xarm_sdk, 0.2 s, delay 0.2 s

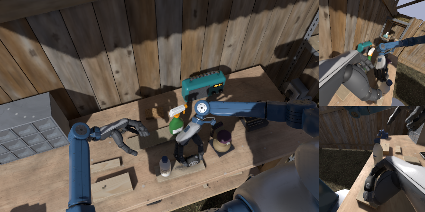R 497 107 943, -64 -1 -77, -2 100 0, 63, tips 23 24 177, 30 106 178, 6 110 178, -18 102 173, -39 105 155. L 585 344 1134, -55 -57 -61, -73 69 1, 88, tips 21 -11 177, 30 -121 179, 5 -121 178, -18 -122 173, -39 -125 155. Camera 28 376 2219, 55 -14 -83, -31 -95 -5
right.set_servo_cartesian([497.3, 106.5, 943.1, 179.9, -39.8, -179.0])
right.set_gripper_position(393)
right.move_thumb(23.0, 23.5, 176.7)
right.move_index(30.0, 106.1, 177.9)
right.move_middle(6.1, 109.5, 177.8)
right.move_ring(-17.9, 102.3, 172.9)
right.move_little(-39.0, 105.5, 155.5)
left.set_servo_cartesian([584.9, 344.1, 1133.6, 179.3, -52.6, -133.0])
left.set_gripper_position(551)
left.move_thumb(21.4, -11.3, 176.8)
left.move_index(29.8, -120.7, 178.6)
left.move_middle(5.4, -121.1, 178.3)
left.move_ring(-17.6, -122.2, 172.7)
left.move_little(-39.0, -125.4, 155.1)

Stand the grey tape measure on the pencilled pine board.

right.set_servo_cartesian([497.4, 106.4, 943.0, 180.0, -39.8, -179.1])
right.set_gripper_position(402)
right.move_thumb(22.9, 22.4, 176.7)
right.move_index(30.0, 107.1, 177.9)
right.move_middle(6.1, 110.6, 177.8)
right.move_ring(-17.9, 103.2, 173.0)
right.move_little(-38.9, 106.5, 155.5)
left.set_servo_cartesian([584.5, 343.9, 1134.2, 179.4, -52.6, -133.0])
left.set_gripper_position(553)
left.move_thumb(21.6, -11.5, 176.8)
left.move_index(29.7, -120.9, 178.6)
left.move_ring(-17.6, -121.5, 172.7)
left.move_little(-38.9, -125.4, 155.1)
